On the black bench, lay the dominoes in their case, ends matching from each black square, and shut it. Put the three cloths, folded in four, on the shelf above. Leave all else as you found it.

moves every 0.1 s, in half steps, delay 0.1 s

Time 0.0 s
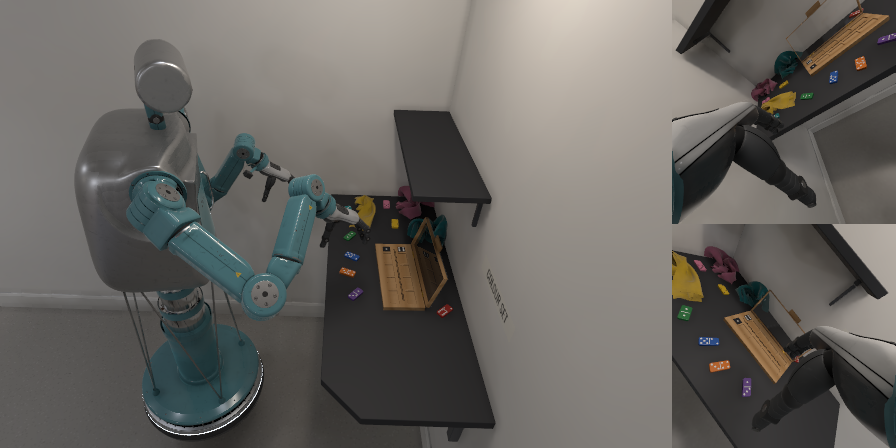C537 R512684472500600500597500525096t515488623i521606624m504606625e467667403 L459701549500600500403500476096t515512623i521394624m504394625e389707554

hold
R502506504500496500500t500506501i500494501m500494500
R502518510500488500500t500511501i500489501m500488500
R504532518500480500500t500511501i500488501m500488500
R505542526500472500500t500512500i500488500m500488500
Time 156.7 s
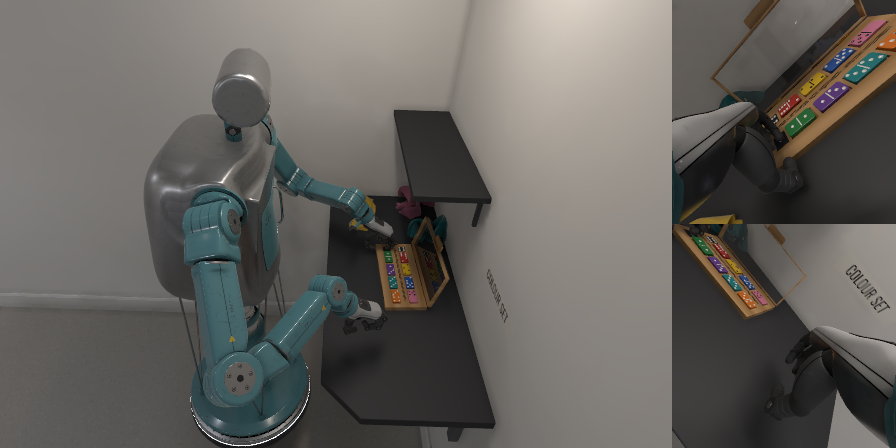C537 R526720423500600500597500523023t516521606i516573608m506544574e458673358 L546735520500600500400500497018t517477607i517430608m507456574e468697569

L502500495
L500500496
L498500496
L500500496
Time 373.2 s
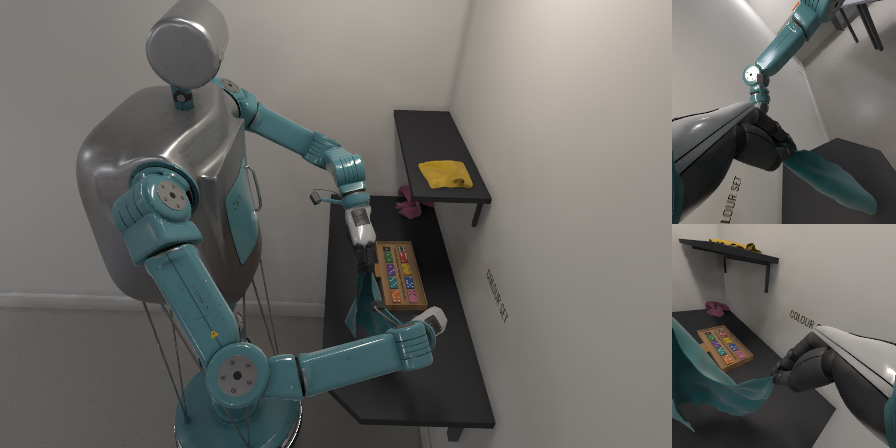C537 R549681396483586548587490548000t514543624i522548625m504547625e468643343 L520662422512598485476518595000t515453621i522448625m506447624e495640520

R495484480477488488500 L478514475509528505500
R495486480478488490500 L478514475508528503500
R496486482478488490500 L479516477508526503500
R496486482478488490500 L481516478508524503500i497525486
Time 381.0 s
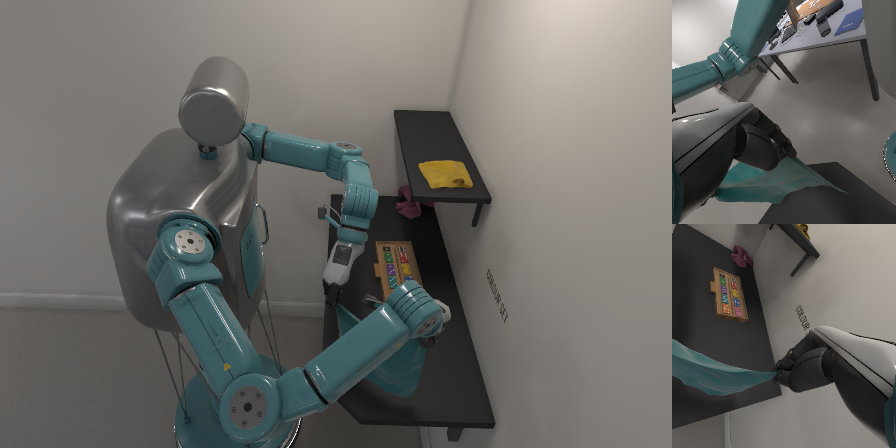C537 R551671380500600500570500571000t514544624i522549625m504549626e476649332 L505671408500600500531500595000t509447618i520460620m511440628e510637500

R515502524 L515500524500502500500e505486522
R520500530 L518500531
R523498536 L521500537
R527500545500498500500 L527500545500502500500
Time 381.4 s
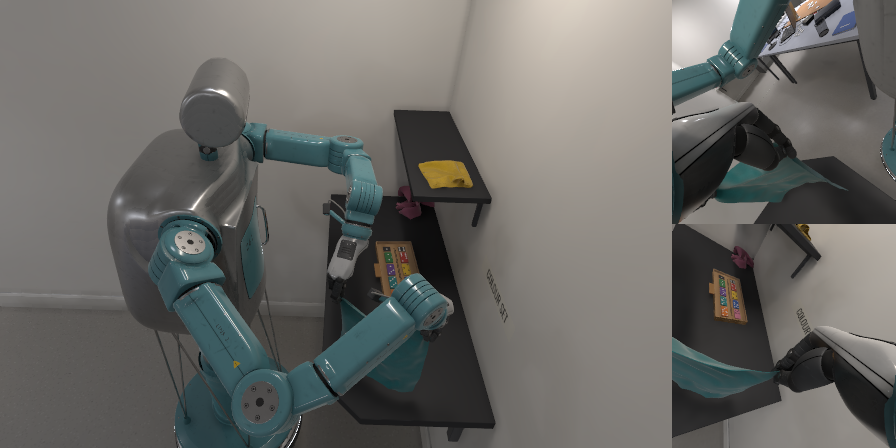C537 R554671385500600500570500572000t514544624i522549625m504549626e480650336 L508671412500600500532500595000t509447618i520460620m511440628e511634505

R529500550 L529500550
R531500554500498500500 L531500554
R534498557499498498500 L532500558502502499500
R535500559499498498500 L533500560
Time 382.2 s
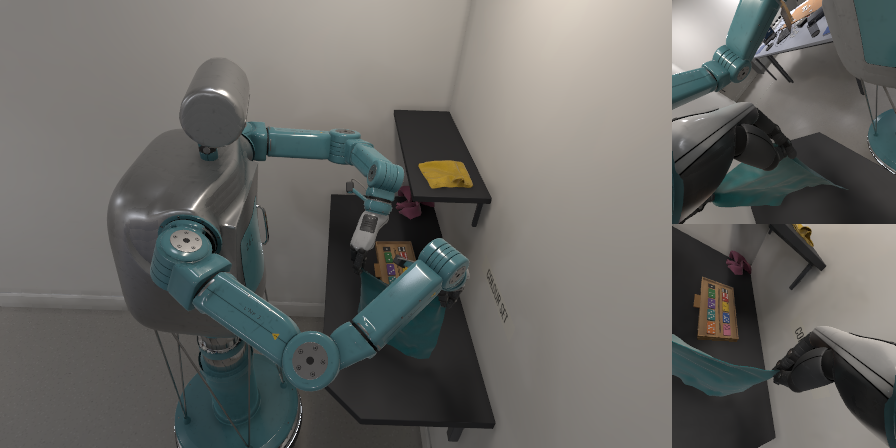C537 R567671408499600500567501574000t513544624i522549625m504549626e497649354 L521671436499600500534500594000t509447618i520460620m511440628e510637523

R530500552 L529498550502502499500
R527500545502498499500 L527500545
R524500540502498499500 L523500542500502500500
R522498534 L520500535
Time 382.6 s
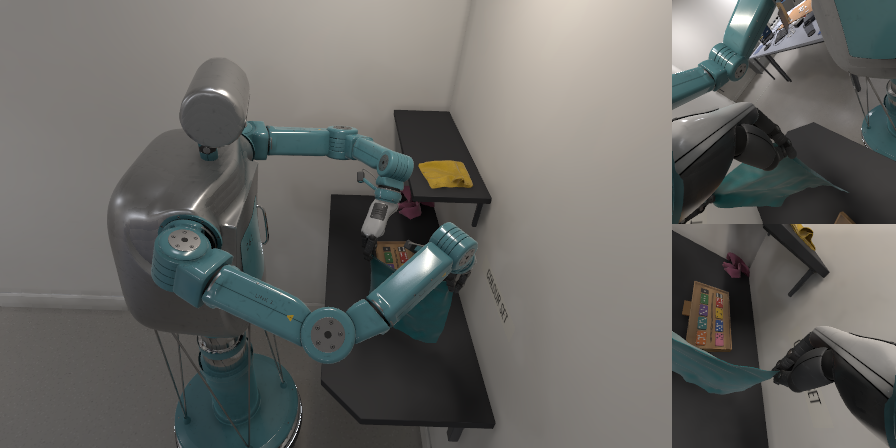C537 R574671419499600500566501575000t513544624i522549625m504549626e502647365 L528671447500600500536500593000t509447618i520460620m511440628e509638530

R517500528 L517500528
R510500517 L510500517
R507500510500498500500 L507500510
hold
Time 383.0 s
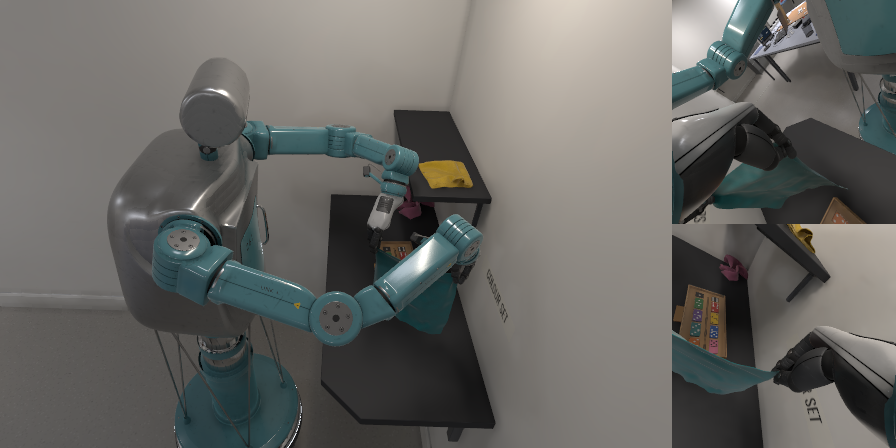C537 R578671425500600500566500575000t513544624i522549625m504549626e505645372 L531671453500600500536500593000t509447618i520460620m511440628e508639533

hold
hold
hold
hold
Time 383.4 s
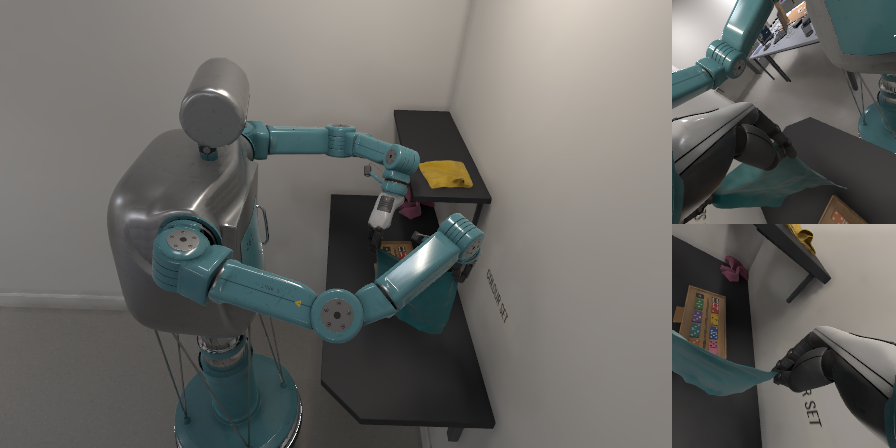C537 R578671426500600500565500576000t513544624i522549625m504549626e505645373 L532671454500600500536500593000t509447618i520460620m511440628e508639534

hold
hold
hold
hold
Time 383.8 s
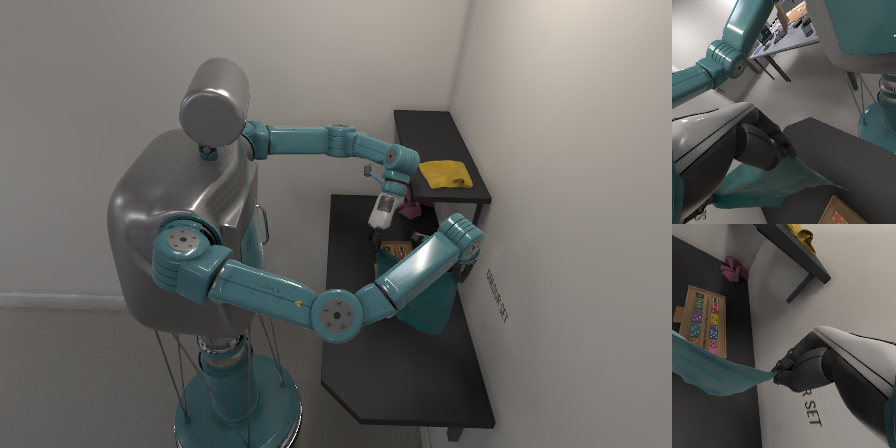C537 R578671426500600500566500576000t513544624i522549625m504549626e505645372 L532671454500600500536500593000t509447618i520460620m511440628e508638534

hold
hold
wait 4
R497508497 L497508497
R493516490 L494516492
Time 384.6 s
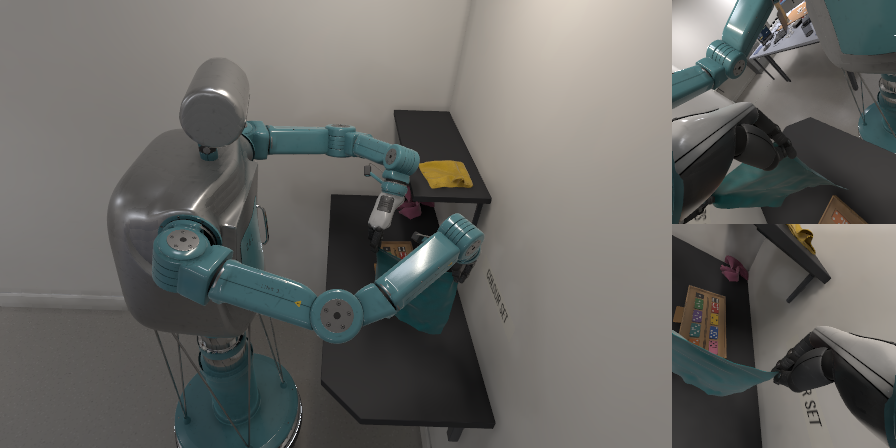C537 R578671426500600500565500576000t513544624i522549625m504549626e505645372 L532671453500600500536500593000t509447618i520460620m511440628e508638534

R490524483 L491524484
R488528477 L488530477
R483528472 L483528472
R480524470 L480524470
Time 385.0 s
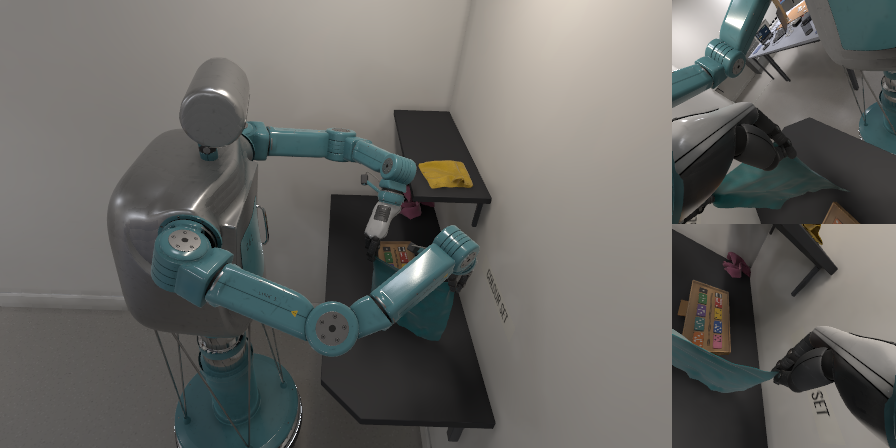C537 R575676422500600500566500576000t513544624i522549625m504549626e503649369 L530676450500600500536500593000t509447618i520460620m511440628e508641532

R479520468 L478518466
R480516465e480508461 L480516465
R479514463e478506461 L479514463
R479514463 L477514464
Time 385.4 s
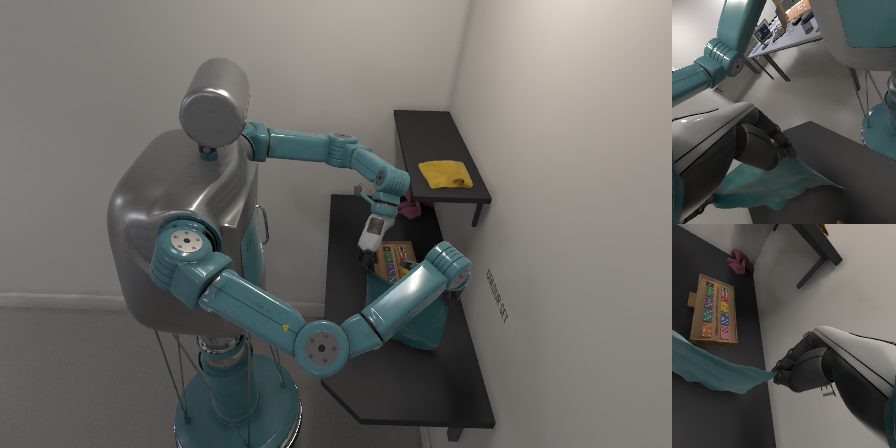C537 R571680415500600500566500575000t513544624i522549625m504549626e499652361 L525680442500600500536500593000t509447618i520460620m511440628e509644528

R477516464 L477514464
R478518466 L478518466
R481518467 L479520468
R481520467 L481520467
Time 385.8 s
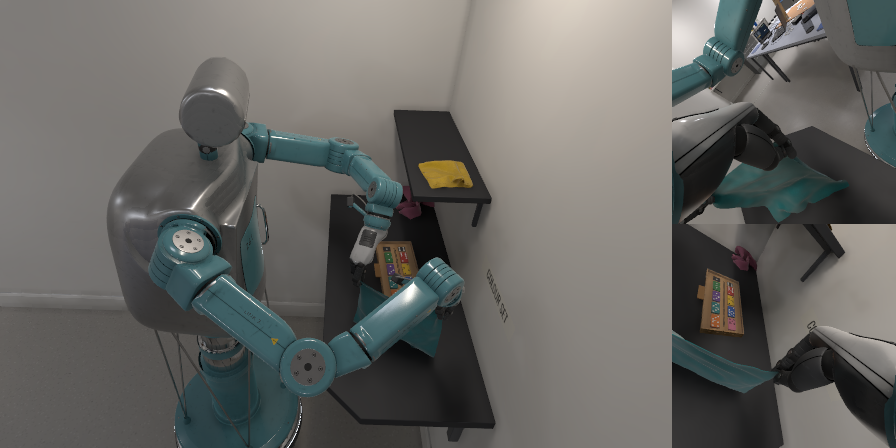C537 R566684407500600500566500576000t513544624i522549625m504549626e494655353 L520684435500600500536500593000t509447618i520460620m511440628e509645523

R479522468 L481520467e503504477
R481524467 L482524469
R482526469 L482526471
R483528472 L483528472
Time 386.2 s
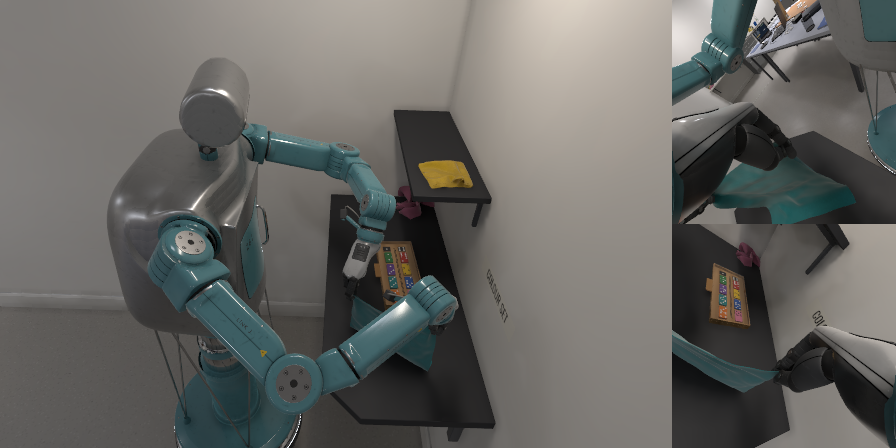C537 R562689400500600500565500576000t513544624i522549625m504549626e488658347 L516689428500600500536500593000t509447618i520460620m511440628e509647518

R483528472 L481528471
R482530471 L483530472
R483530472 L483530472
R484532474 L485532476
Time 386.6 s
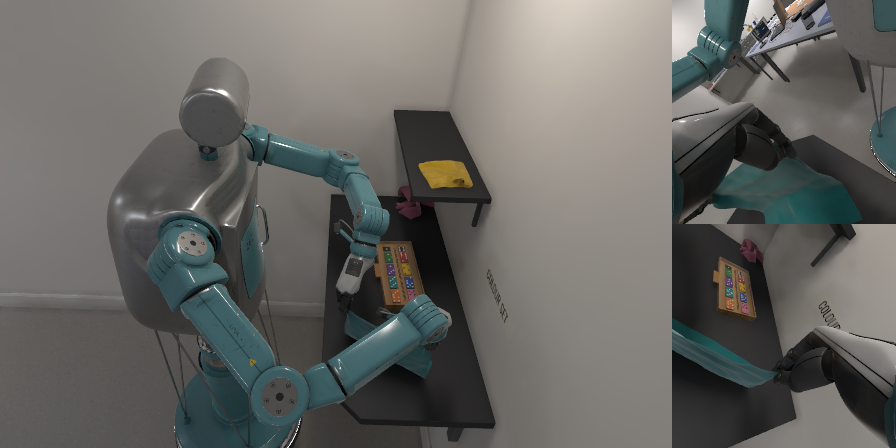C537 R558695394500600500566500576000t513544624i522549625m504549626e483660343 L513695422500600500536500593000t509447618i520460620m511440628e509650513

R485534476 L485534476
R485534476 L485534476
R488534477 L485534476
R488534477 L488532477
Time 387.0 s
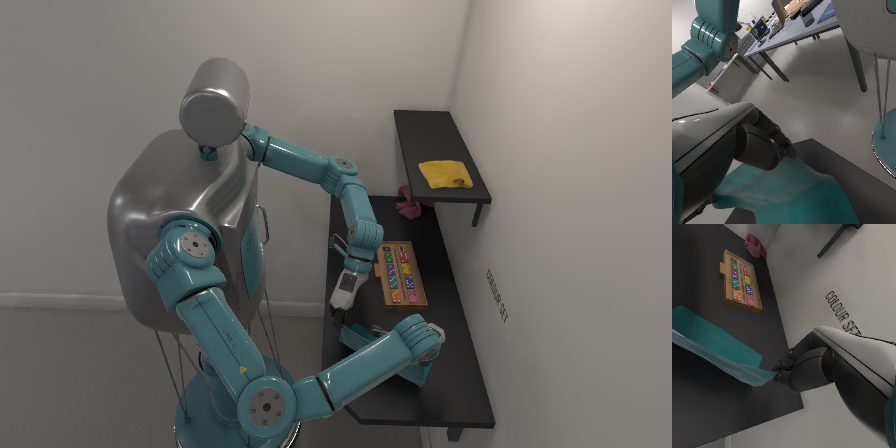C537 R555702389500600500565500576000t513544624i522549625m504549626e478662339 L509702417500600500536500593000t509447618i520460620m511440628e508654508

R489528481 L487528482
R492520486 L492520488
R495510494 L497510493
hold
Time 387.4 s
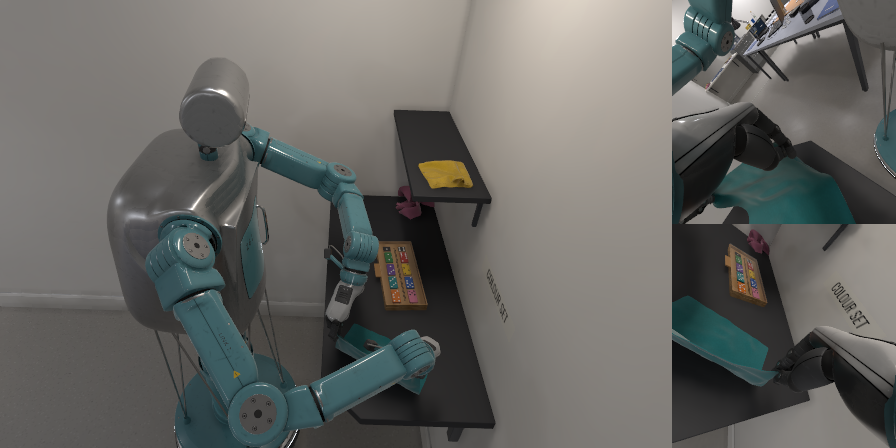C537 R553708385499600500565500576000t513544624i522549625m504549626e474664337 L507708413500600500536500593000t509447618i520460620m511440628e506657505

hold
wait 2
R505504506 L504504509
R509510516 L507508516
R514514527 L511514526
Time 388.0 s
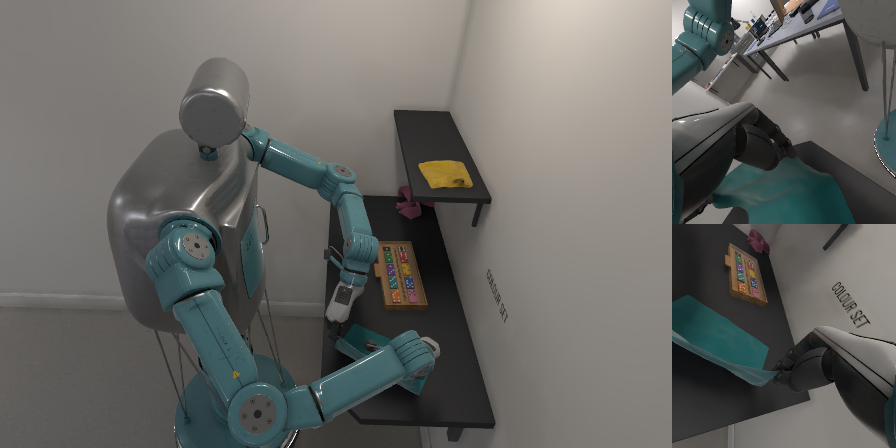C537 R553708385500600500566500576000t513544624i522549625m504549626e474664338 L507708413500600500536500593000t509447618i520460620m511440628e506658505

R517516534 L517518532e501502526
R518520536 L518520536
R518522536 L520520535
R519524533 L518524531
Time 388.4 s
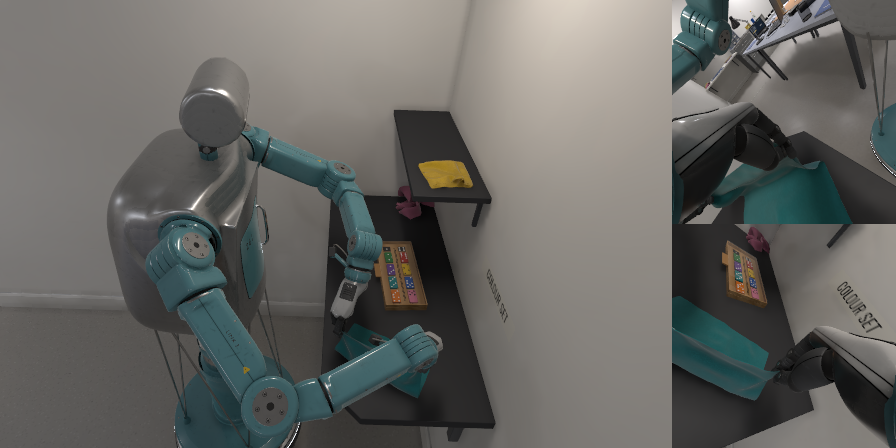C537 R557711392499600500565500576000t513544624i522549625m504549626e478666343 L511712420500600500536500593000t509447618i520460620m511440628e506659510

R518526531 L518528529
R518528529 L517530528
R517530528 L518528529
R517530528 L518528529
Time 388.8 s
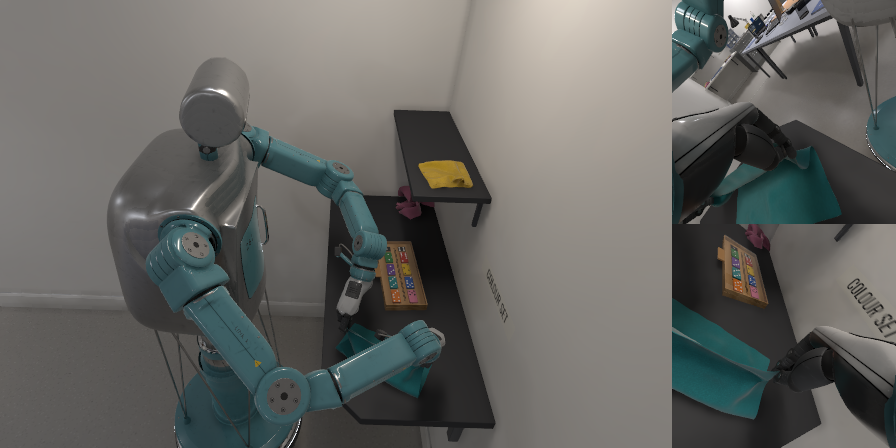C537 R561717399499600500566500576000t513544624i522549625m504549626e482669349 L514717426500600500536500593000t509447618i520460620m511440628e504661515

R518530529 L517530528
R518530529 L517530528
R516530526 L516530526
R513524520 L512526523
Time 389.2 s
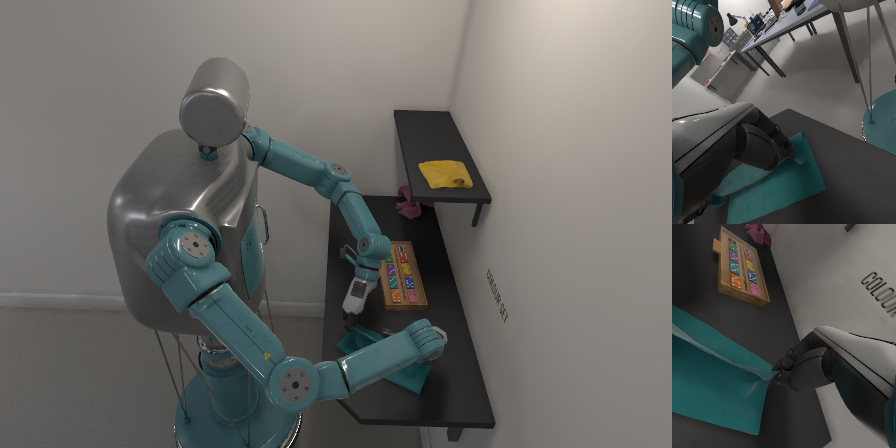C537 R564724405499600500565500576000t513544624i522549625m504549626e486671356 L518724433500600500536500593000t509447618i520460620m511440628e503664519

R509518516 L509518516
R504510509499500498500 L505508506
hold
L500500500
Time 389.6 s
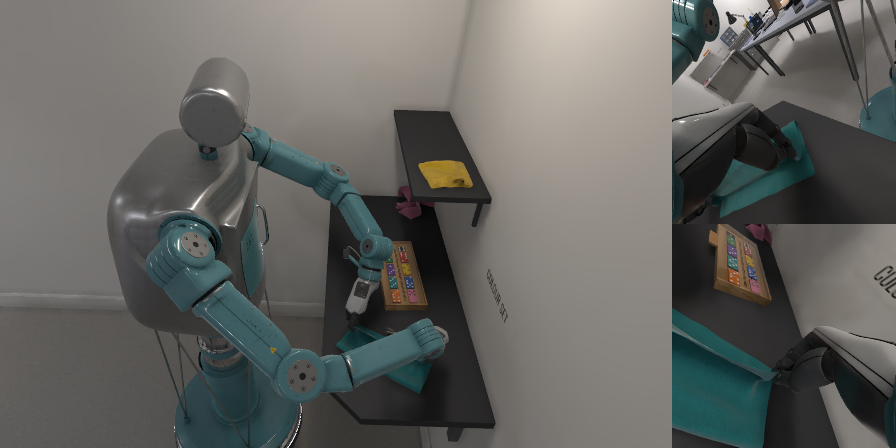C537 R567728408500600500566500576000t513544624i522549625m504549626e488673361 L520728436500600500536500593000t509447618i520460620m511440628e502666520

hold
hold
R498492495 L498494495
R492486488 L492486488
R489478481 L489476481
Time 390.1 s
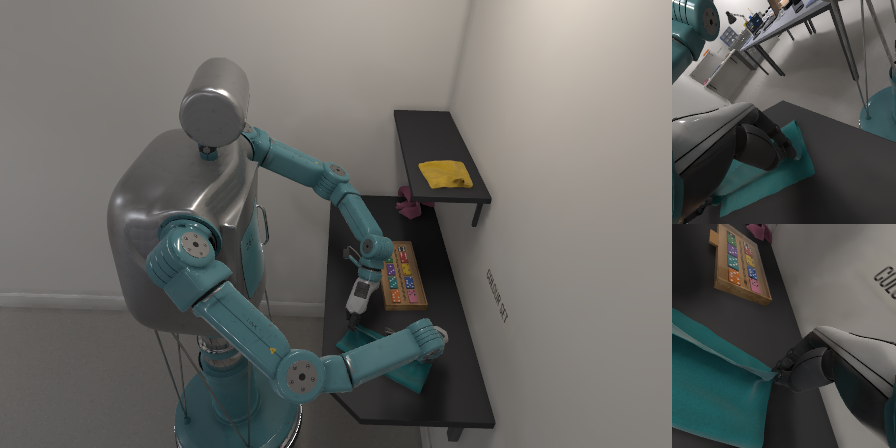C537 R566727408500600500565500576000t513544624i522549625m504549626e487672360 L520727436500600500536500593000t509447618i520460620m511440628e502666520

R486472478 L485472476
R485468476 L484470474e511482486
R484468474 L484470474
R486468473e489482466 L483470472
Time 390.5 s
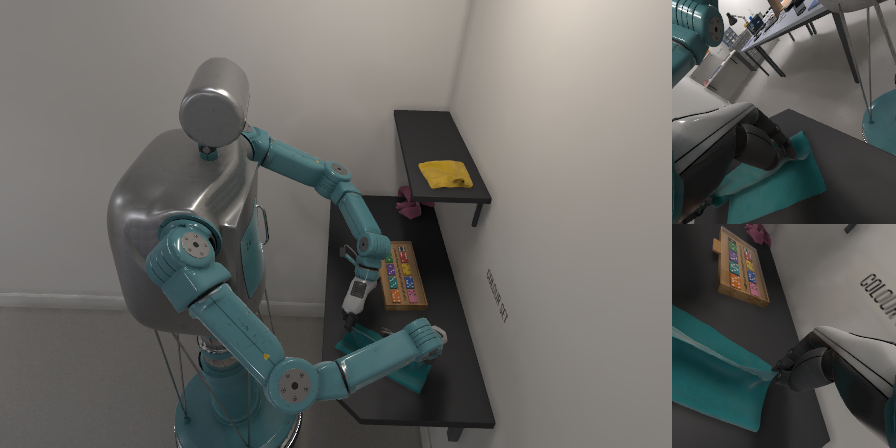C537 R563722404500600500565500576000t513544624i522549625m504549626e485671354 L517722431500600500536500593000t509447618i520460620m511440628e503663518

R483470472 L483472472
R483470472 L483474472
R483472472 L482474471
R482476471 L482476469
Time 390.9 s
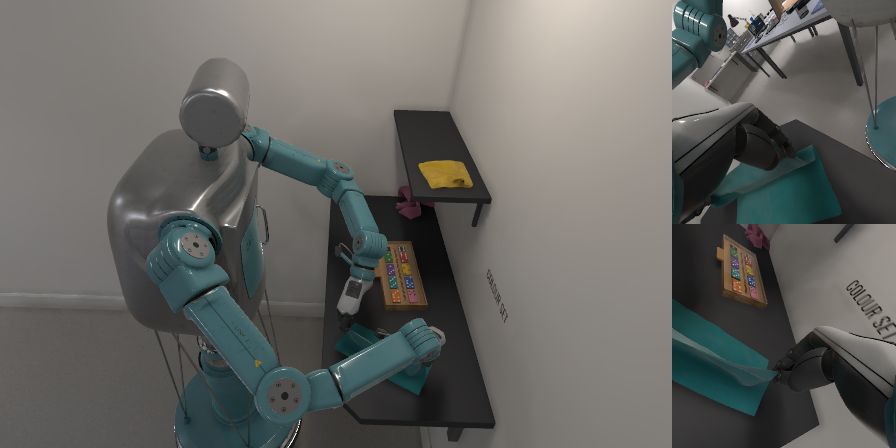C537 R560715398500600500566500576000t513544624i522549625m504549626e482668347 L514716425500600500536500593000t509447618i520460620m511440628e505661514

R479480468 L482478469
R479482468 L481482467
R480486465 L478488466
R480496465 L478498466
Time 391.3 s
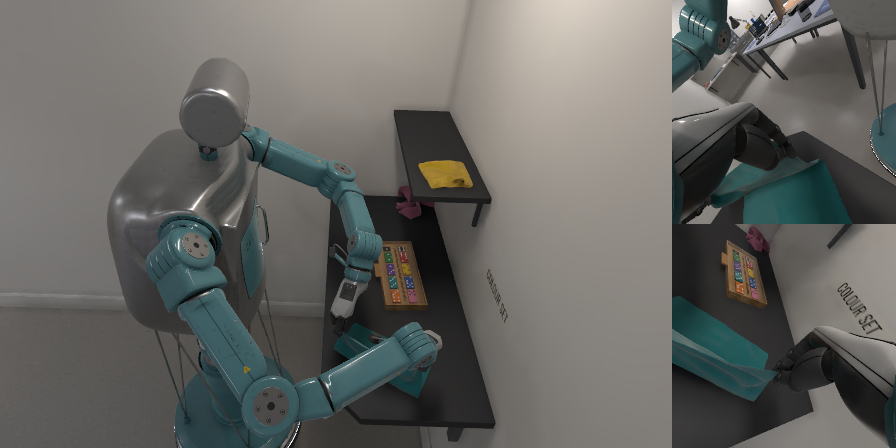C537 R556710391500600500566500576000t513544624i522549625m504549626e477665341 L510711418500600500536500593000t509447618i520460620m511440628e506659509

R480504465 L480504465
R483508472 L483508472
R489510481 L489508481
R494506492 L494506492
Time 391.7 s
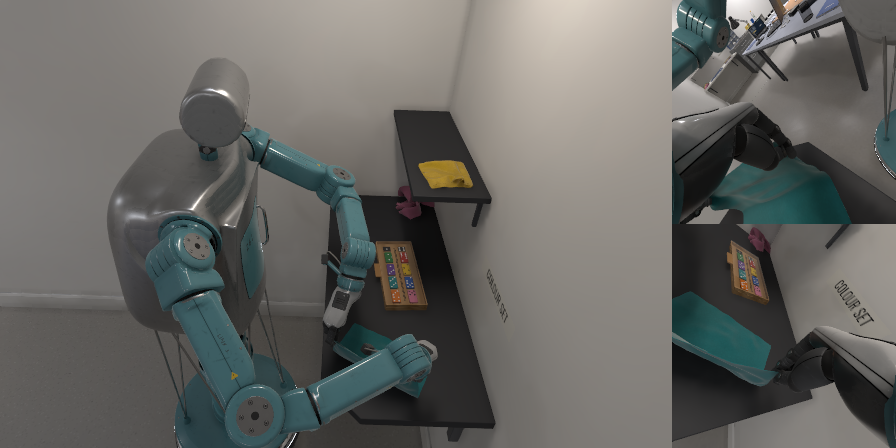C537 R552710384500600500566500576000t513544624i522549625m504549626e472664336 L505711411500600500536500593000t509447618i520460620m511440628e505659503

hold
R500500500
L500500500
hold
R501502502
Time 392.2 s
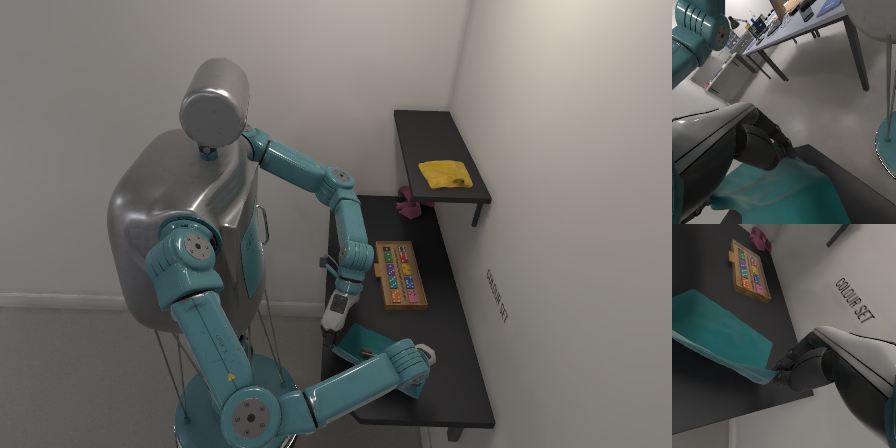C537 R551711383500600500566500576000t513544624i522549625m504549626e471664336 L505712410500600500536500593000t509447618i520460620m511440628e505660502

R503506507 L505506506
R508512512 L508512514
R513518520 L514518522
R517522528 L517522528
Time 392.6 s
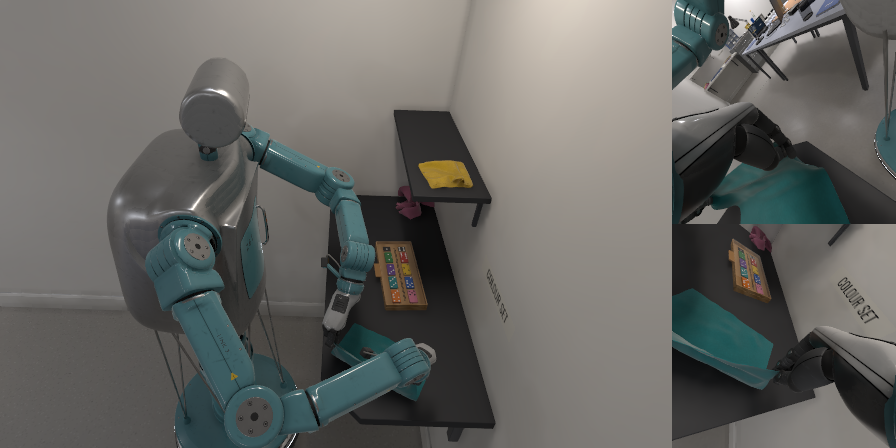C537 R552713385500600500565500576000t513544624i522549625m504549626e472665337 L506714412500600500536500593000t509447618i520460620m511440628e505660503

R519524533 L518522531e500502524
R521522532 L520522530
R518524531 L520522530
R518526529 L518524531
